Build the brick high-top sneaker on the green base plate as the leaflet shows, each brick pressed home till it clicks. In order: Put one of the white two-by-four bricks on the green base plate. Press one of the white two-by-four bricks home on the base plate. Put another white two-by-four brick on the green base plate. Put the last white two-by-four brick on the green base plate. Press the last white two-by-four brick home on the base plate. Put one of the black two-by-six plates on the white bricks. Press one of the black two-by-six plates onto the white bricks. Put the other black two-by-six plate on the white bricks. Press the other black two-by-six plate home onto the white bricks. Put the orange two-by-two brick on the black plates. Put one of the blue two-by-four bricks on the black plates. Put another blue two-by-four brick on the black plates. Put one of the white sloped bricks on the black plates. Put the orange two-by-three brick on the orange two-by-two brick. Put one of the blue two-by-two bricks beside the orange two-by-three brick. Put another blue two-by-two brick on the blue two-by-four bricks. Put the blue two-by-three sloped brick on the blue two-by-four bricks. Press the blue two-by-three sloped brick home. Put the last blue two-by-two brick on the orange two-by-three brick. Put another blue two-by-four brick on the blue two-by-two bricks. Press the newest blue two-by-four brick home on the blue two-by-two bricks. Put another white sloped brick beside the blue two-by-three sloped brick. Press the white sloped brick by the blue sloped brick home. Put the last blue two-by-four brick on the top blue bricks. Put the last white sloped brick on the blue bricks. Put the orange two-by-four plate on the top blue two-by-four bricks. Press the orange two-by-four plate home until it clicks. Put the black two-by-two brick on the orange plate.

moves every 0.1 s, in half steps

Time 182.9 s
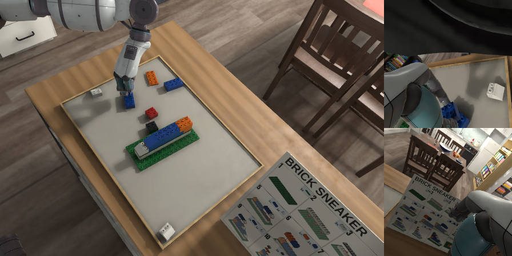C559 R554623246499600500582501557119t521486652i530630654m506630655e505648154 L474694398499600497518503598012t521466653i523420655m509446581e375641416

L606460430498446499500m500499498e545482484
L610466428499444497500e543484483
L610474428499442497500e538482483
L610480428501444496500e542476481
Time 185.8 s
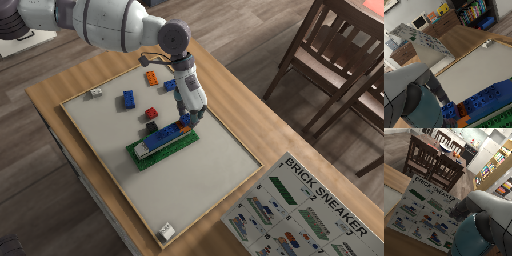C559 R553623246499600500582501557119t521486652i530630654m506630655e505648154 L520689369503600497442504581013t521465653i523420655m509444579e396634407

hold
hold
L500516500t502487497i502513496
L500510500t501500500i500501500e500498500
L500508500t500501500i500499500e498492499
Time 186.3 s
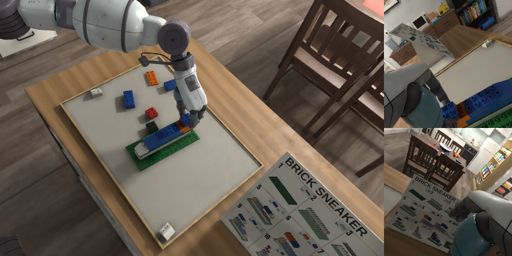C559 R553623246499600500582501557119t521486652i530630654m506630655e505648154 L520689369502600497442504581015t521467653i523419655m509444579e396634407

L500506500e500498500
L500498500t500501500i500499500
L498494499
L502466501t500505500i499496500m500500501
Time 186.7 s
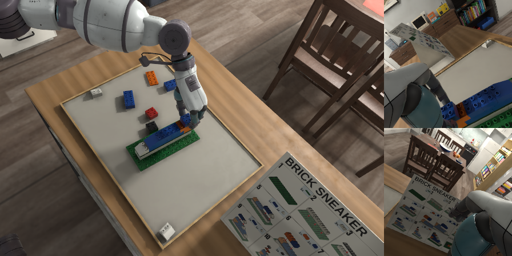C559 R554623246499600500582501557119t521486652i530630654m506630655e505648154 L520688369502600497442504581017t521468653i523417655m509444579e396633407

L501454503t500502500i499497500m500501504
L497464515t500505500i499495499m500501506
L495486533500502500500i499496499m500500507e494492501
L491502562500504500500i500497500m500500507e492504504
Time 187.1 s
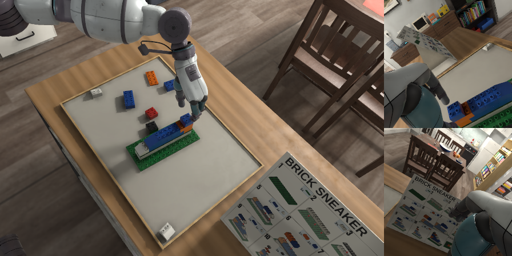C559 R554623246499600500582501557119t521486652i530630654m506630655e505648154 L519682373502600497442504582024t521473653i522412654m509445586e395631407

L490508585500506500500m500500507e492512504
L484524601500508500500e498524506
L484530608500508500500e502526504
L483542610501508503500m499500502e510534500
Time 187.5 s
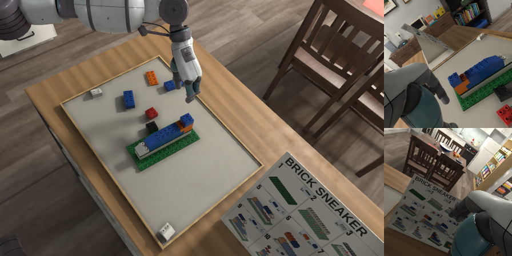C559 R554623246499600500582501557119t521486652i530630654m506630655e505648154 L516687395502600496447504585025t521474653i522411655m509445592e394636408

L485542606502508501500e519532496
L488546596502508501500e521530490
L490546583502506501500e525524488
L493538560502504501500
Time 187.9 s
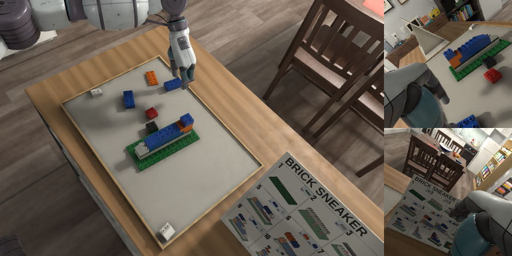C559 R554623246499600500582501557119t521486652i530630654m506630655e505648154 L513697415502600496451505587025t521474653i522411655m508446593e399642407

L495526540
L498512518503502499500
hold
hold
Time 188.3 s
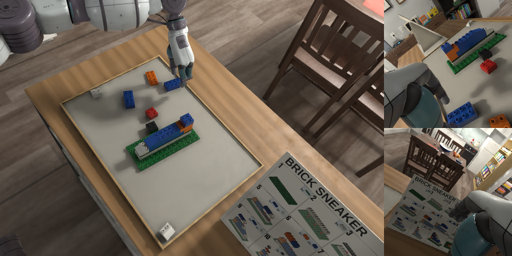C559 R554623246499600500582501557119t521486652i530630654m506630655e505648154 L513699418502600496452504588025t521474653i522411655m508446593e400645406

L501500498502500501500
L498502499
L488516497
L477528494t501499501i500502500
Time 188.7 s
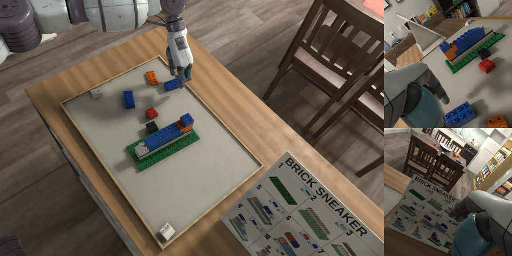C559 R554623246499600500582501557119t521486652i530630654m506630655e505648154 L511701417502600497453503588025t521474653i522411655m508446593e399645407

L482532495t500496501i500505500
L493526500i500505500
L500516500t500495500i500505500
Lt500494500i500506500
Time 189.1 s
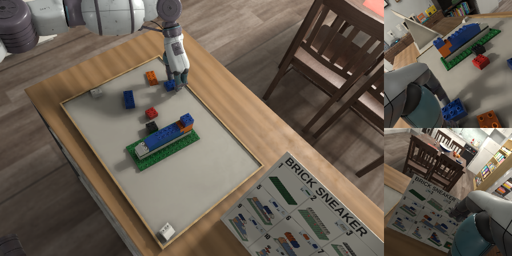C559 R554623246499600500582501557119t521486652i530630654m506630655e505648154 L510706417502600497452503588018t521469654i523416655m508446593e396648408

Lt500494500
Lt500495500i501506500
Lt501495498i501506498m500500499
Lt502486496i503516496m500500496
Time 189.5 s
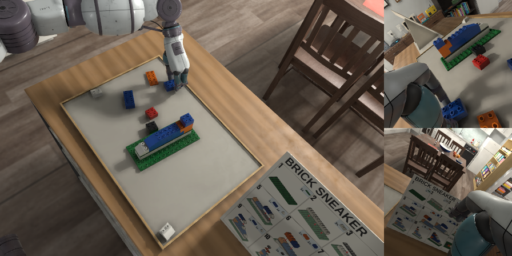C559 R554623246499600500582501557119t521486652i530630654m506630655e505648154 L510706417502600497452503588014t521467654i523419655m508445592e396648408

Lt503476492i504524492
L500488500t503474492i504524492m501500496
L499474497t503473492i504525491m501500496
L500468486m500500496e492476502
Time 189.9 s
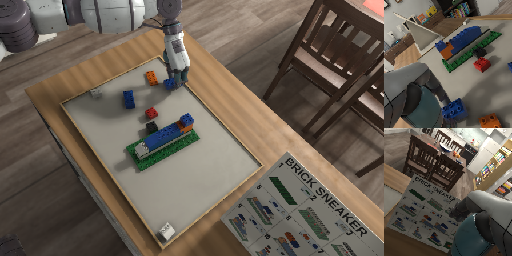C559 R554623246499600500582501557119t521486652i530630654m506630655e505648154 L510702417502600497452503588012t521465653i525420655m509445587e396647408

L500470468500498500500t503474492m500500496
L499460441500496500500m500500496
L499448417500496500500
L498440397500494500500m500500496e470464511
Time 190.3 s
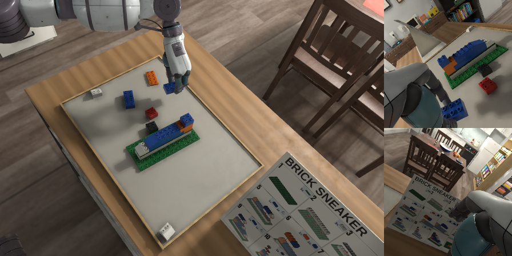C559 R554623246499600500582501557119t521486652i530630654m506630655e505648154 L510693403502600498450503587012t521465653i525420655m509445582e391641410

L499440385498494499500e476460507
L499446378498494499500e481460504
L500454376497492501500t504474492m500499498e486464500
L498468382497492501500e493472500
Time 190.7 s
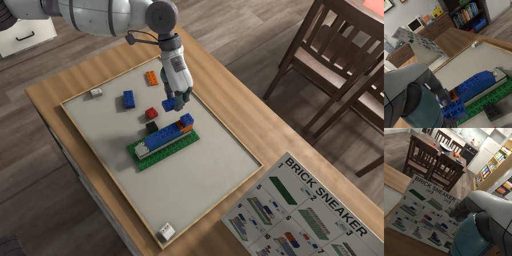C559 R554623246499600500582501557119t521486652i530630654m506630655e505648154 L509682377501600498445502584013t521465653i525420655m509445579e387632411

L498478392498494499500e498474496
L498492418498496499500e499486497
L500502447e504496498
L501526477e504512501
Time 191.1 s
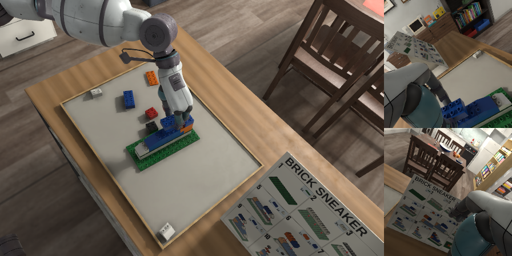C559 R554623246499600500582501557119t521486652i530630654m506630655e505648154 L509681362502600498443503582013t521465653i525420655m509444578e387628410

L505538496e503518502
L505538503t505474492e503520502
L502528501e502512501
L500514500
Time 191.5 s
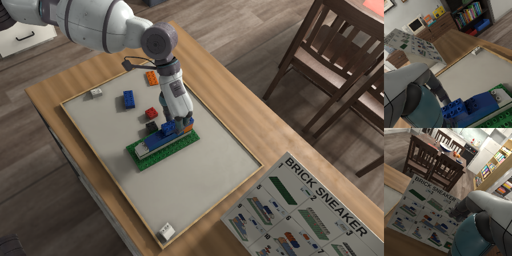C559 R554623246499600500582501557119t521486652i530630654m506630655e505648154 L509687362502600497443503582013t521466653i525420655m509444578e387631411

hold
hold
hold
L500502500
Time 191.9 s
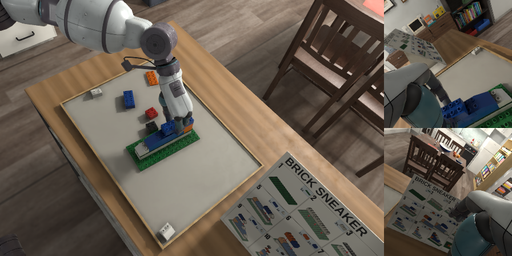C559 R553623246499600500582501557119t521486652i530630654m506630655e505647153 L509687362502600497443503582013t521466653i525420655m509444578e387631411

L502498501499498502500t506473492i503526491
L503496502500494500500
L507496505500490500500
L505502503500492500500
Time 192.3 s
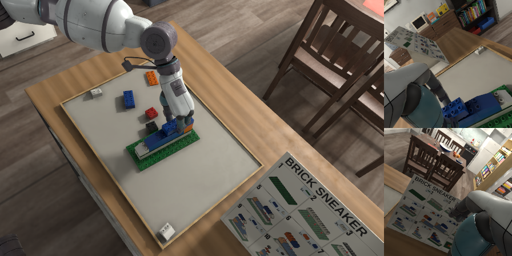C559 R554623246499600500582501557119t521486652i530630654m506630655e505647153 L510687362502600497439503579013t524466653i525420655m509444578e387631411

L502508501500496500500
L501506498500496500500
L501504498500496500500
L500504500500502500500
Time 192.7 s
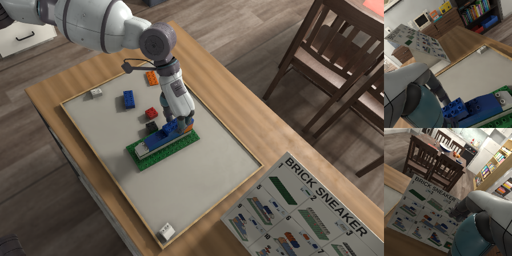C559 R553623246499600500582501557119t521486652i530630654m506630655e505647153 L510687362502600497437503578013t524466653i524420655m509444578e387630411

L499506502498508499500
L499512502498504499500
L499520502500498500500
L499524502
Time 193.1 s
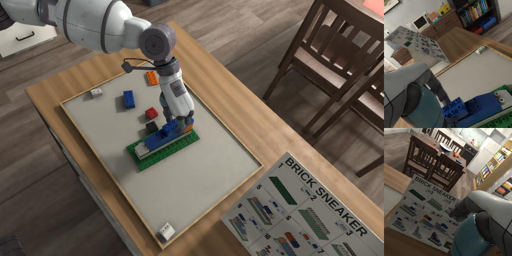C559 R553623246499600500582501557119t521486652i530630654m506630655e505647153 L510688362503600497439504579013t524465653i524420655m509444578e387632411

L499530502
Re500498500 L502532501t501473491e502504501
Re504504505 L503532499e504504498
hold
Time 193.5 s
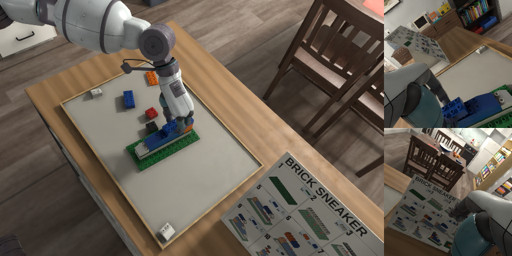C559 R553622246499600500582501557119t521486652i530630654m506630655e505647154 L510688362503600497439504579013t523465653i524420655m509444578e387631411

L502532501
hold
hold
L502512501
L502498501
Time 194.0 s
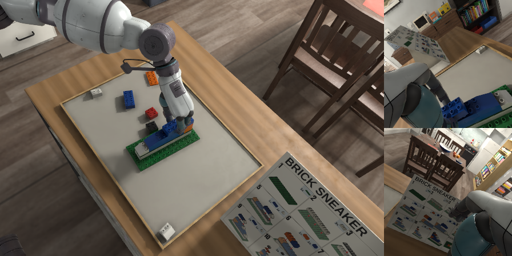C559 R553623246499600500582501557119t521486652i530630654m506630655e505648154 L510688362503600497439504579013t523465653i524420655m509444578e387631411

L502496501499510502500
L502496501500516500500
L500502500500512500500
L500506500
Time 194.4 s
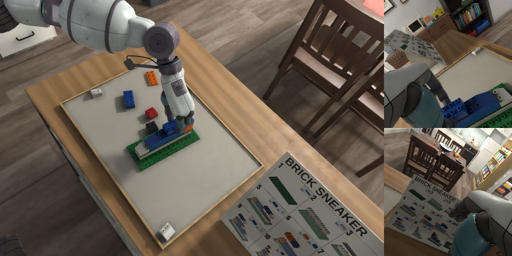C559 R554623246499600500582501557119t521486652i530630654m506630655e505648154 L511687362502600497445504583013t522465653i524420655m509444578e389633410

L499506502500498500500
L501504503500496500500
L502504501500502500500
L501506498502508501500e513498495
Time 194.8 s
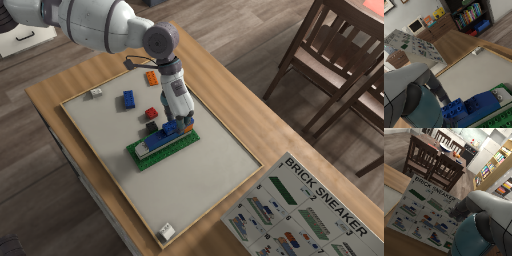C559 R553623246499600500582501557119t521486652i530630654m506630655e505648154 L510688362502600497444504583013t521465653i524420655m509444578e389633410

L501512498502504501500e507500497
L500520500500498500500e499504502
L499524502e496504502
L498530503e499506502
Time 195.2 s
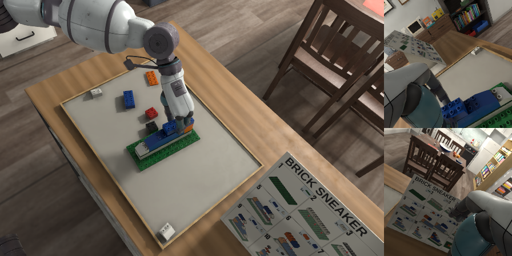C559 R553623246499600500582501557119t521486652i530630654m506630655e505648154 L510688362503600497445504583013t521465653i524420655m509444578e389632410

L500532500e502512501
L502532497
hold
L500532500
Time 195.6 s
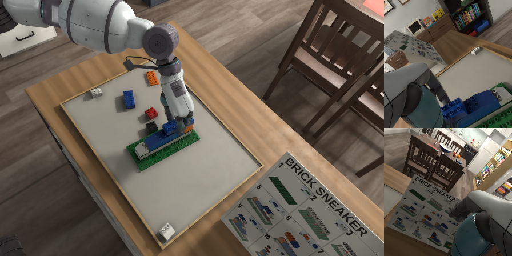C559 R553623246499600500582501557119t521486652i530630654m506630655e505648154 L510688362503600497445504583013t521465653i524420655m509444578e389633410

hold
hold
hold
L500524500501500503500t502480495i502520494
L500518500t501493499i501507499
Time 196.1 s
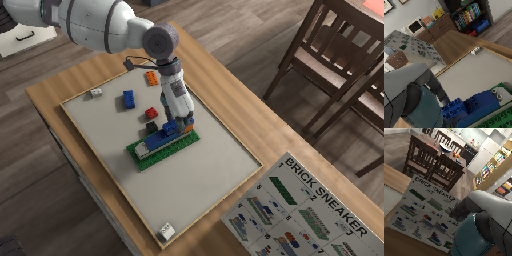C559 R553623246499600500582501557119t521486652i530630654m506630655e505648154 L510688362503600497445504583013t521466653i523420655m509444578e389633410

L500514500t500501500i501500500
L502510501i501499500
L500504500t500501500
L500490500i499500500
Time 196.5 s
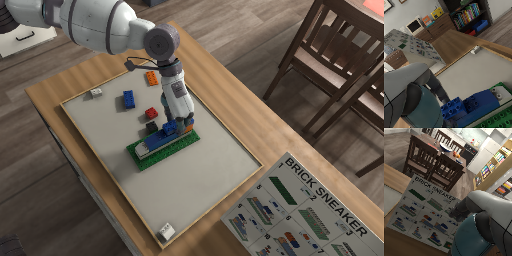C559 R554623246499600500582501557119t521486652i530630654m506630655e505648154 L510689362502600497445504583016t521468653i524418655m509444578e389633410

L500468500t500502500i499498500
L503452495t500504500i499496500e503472492
L514464473i500496499
L523488455t501502500i500497500m500501504
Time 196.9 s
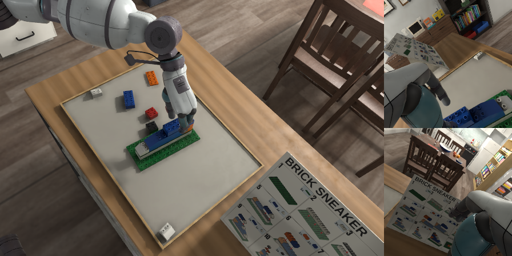C559 R553623246499600500582501557119t521486652i530630654m506630655e505648154 L512681359502600497445504583022t521472653i523414654m509444579e390629409

L519508465t501500500m500500507
L509512487i499499500m500500507
L502516501m500500508
L498516503m500500507
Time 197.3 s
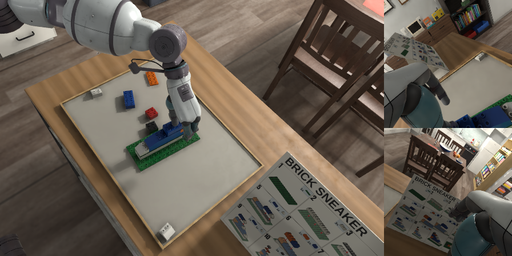C559 R554623246499600500582501557119t521486652i530630654m506630655e505648154 L514683356502600497445503583021t522470653i523413655m509445588e393630408

L499520502m500500503
L500526500m500500502e499504502
L502530501m500501502
L502532501t500502501m500501502
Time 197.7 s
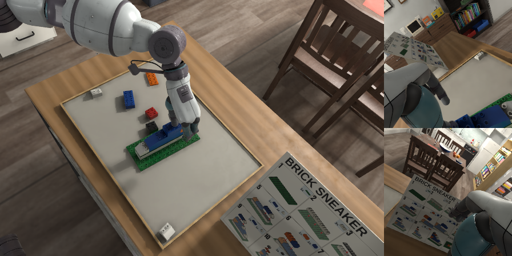C559 R553623246499600500582501557119t521486652i530630654m506630655e505647154 L514684356502600498445503583020t521470652i523413654m509446592e394629407

L502538501
L503540499t501502501
L501542503
L498542506t502503502
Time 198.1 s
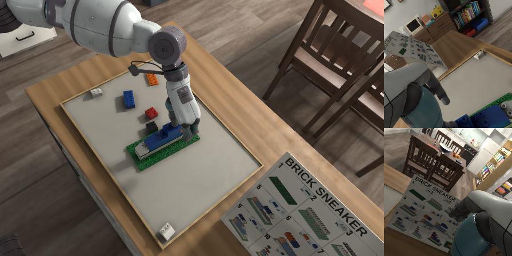C559 R553622246499600500582501557119t521486652i530630654m506630655e505648154 L514684356501600499445501583020t520470652i523413654m509446592e394629407

L499542504
L502538501
L503530499t502505502
L502518501
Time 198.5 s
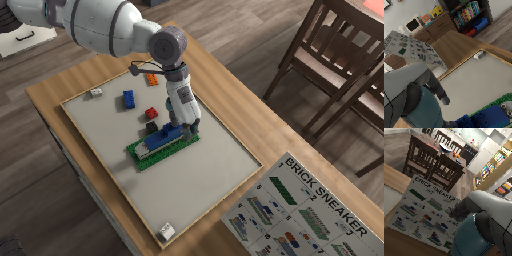C559 R553623246499600500582501557119t521486652i530630654m506630655e505648154 L514684355501600499445501583020t520470653i523413654m509446592e394629407

L501504503
Re500498500 L501490506t503506501i500498500e492500504
L503476517t502507501e494492501
L506466526t501505500
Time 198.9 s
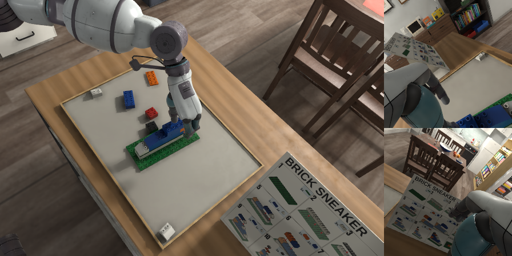C559 R554623246499600500582501557119t521486652i530630654m506630655e505648154 L515681358502600498445503583027t523476655i523411654m509446592e394628407

L505476521t499500499
Lt498497499m500500501
hold
L500502500
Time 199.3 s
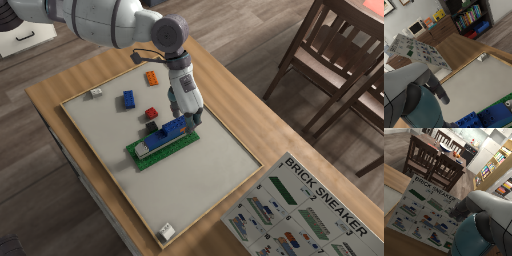C559 R554623246499600500582501557119t521486652i530630654m506630655e505648154 L515679359502600497445504583025t521474654i523411655m509446593e394628407

L496500502500502500500
L484500509500510500500
L469502517500520500500
L443504534500538500500e478520514
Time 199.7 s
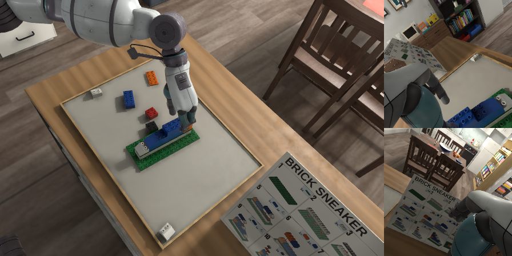C559 R554623246499600500582501557119t521486652i530630654m506630655e505647154 L510679362502600497454504589025t521474654i523411655m509446593e392630408

L420504547500554500500e474524516
L402510554499566502500e474526516
L394516559501572503500e474520514
Re500498500 L393522560502574504500e475518512
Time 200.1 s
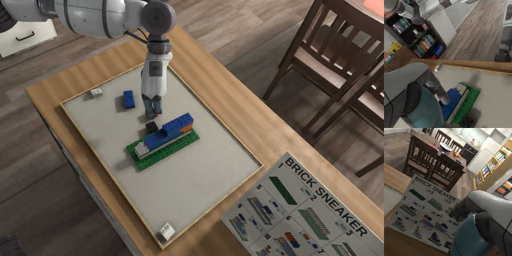C559 R554623246499600500582501557119t521486652i530630654m506630655e505648154 L490681374502600497501503600025t521474654i523411655m509446593e385635412

L393522558501574503500e475516512
L393534558501574506500e475520512
L396532560502572504500e468512512
L394542559502570504500e467516513
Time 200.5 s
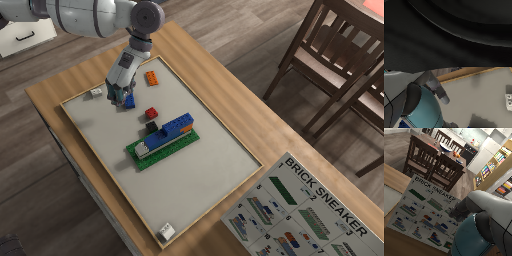C559 R554623246499600500582501557119t521486652i530630654m506630655e505648154 L467688386500600497551503586025t521474654i523411655m509446593e377639415

L397544555502570504500e458500512
L405546551502566504500e458472508
Re500500500 L417540547502558504500e461452505
L437532535502544504500e471456500
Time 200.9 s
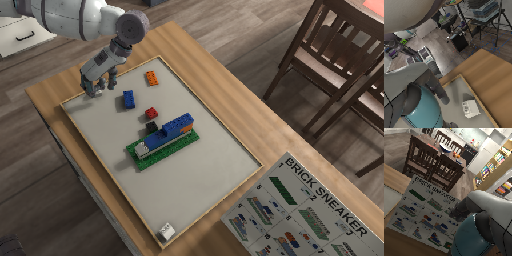C559 R553623246499600500582501557119t521486652i530630654m506630655e505647153 L448697397498600497583503555025t521474654i523411655m509446593e367634418

L459522521502528504500e484470499
L482508512503514502500e494480498
Le501492498
hold
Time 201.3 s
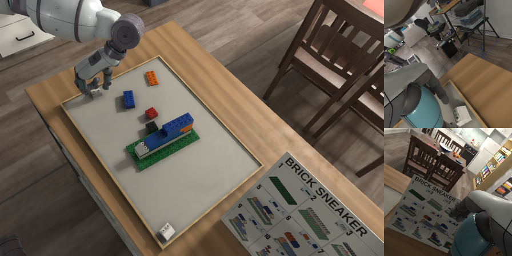C559 R553623246499600500582501557119t521486652i530630654m506630655e505647154 L444699399497600498588503547025t521474654i523411655m509446593e364630417

hold
hold
hold
L494518508e498492499
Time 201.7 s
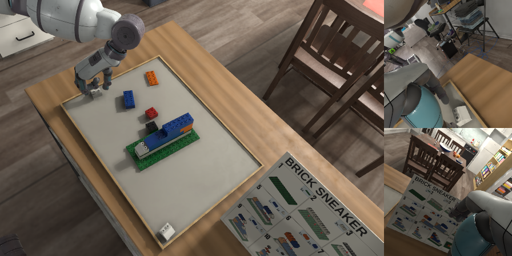C559 R554623246499600500582501557119t521486652i530630654m506630655e505648154 L444699399497600499588503547025t521474654i523411655m509446593e365630417

L491534516t500497499e499484497
L494536513t500494499i500504500e501492498
L497528505t500495500e502506501
L500514500t500496500i500504500e504506501
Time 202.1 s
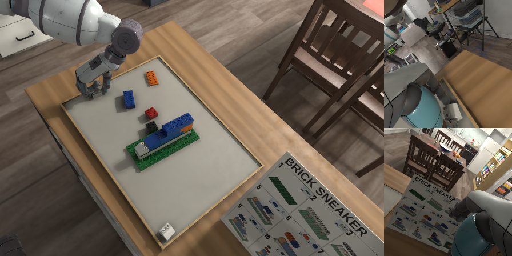C559 R554623246499600500582501557119t521486652i530630654m506630655e505647154 L443706401497600498588503548018t521469653i523414655m509446593e364629417

Lt500497500i500504500
Lt500496500i500504500
Li500504500
Lt500501500i500499500
Lt500492498i501508498m500500498
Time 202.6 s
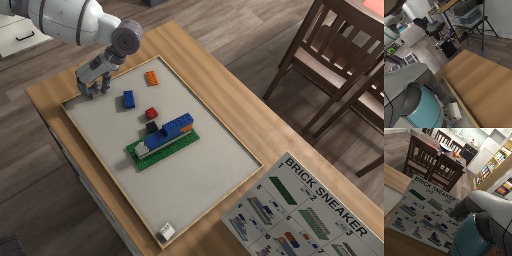C559 R554623246499600500582501557119t521486652i530630654m506630655e505648154 L443706401497600499588503547015t521467653i523417655m509446593e365629417

L499500502t502482495i503518495m500501496
L500488500t502475492i504525492
L501474498i504523493m500500496
L511472491500492500500t503476493i504524493m500500496
